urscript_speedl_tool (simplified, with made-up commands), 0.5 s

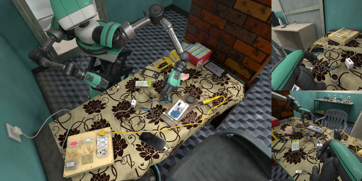R -243 778 641, 37 83 41, 80 -6 -60, 16, tips 17 24 106, 17 67 107, 7 44 74, -10 40 66, -21 39 59. L 107 810 581, -51 85 -9, 12 18 98, 59, tips 15 -10 125, 24 -84 126, 7 -84 126, -10 -40 66, -21 -39 59. Camera 937, -6 81 58, 100 7 0

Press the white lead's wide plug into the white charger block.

right: speedl(in_tool([0.004, 0.003, 0.185, 0.27, -0.24, -0.34]), a=5)
right: rq_move(217)
right: set_thumb([0.002, 0.000, 0.001])
right: set_index([-0.001, 0.005, 0.002])
right: set_middle([0.000, 0.000, 0.004])
right: set_ring([0.000, 0.001, 0.002])
right: set_little([0.000, 0.000, 0.000])
left: speedl(in_tool([0.146, -0.066, 0.147, -0.33, 0.39, 0.11]), a=5)
left: rq_move(97)
left: set_thumb([0.000, 0.000, 0.000])
left: set_index([0.000, 0.000, 0.000])
left: set_middle([0.000, 0.000, 0.000])
left: set_ring([0.000, 0.000, 0.000])
left: set_little([0.000, 0.000, 0.000])
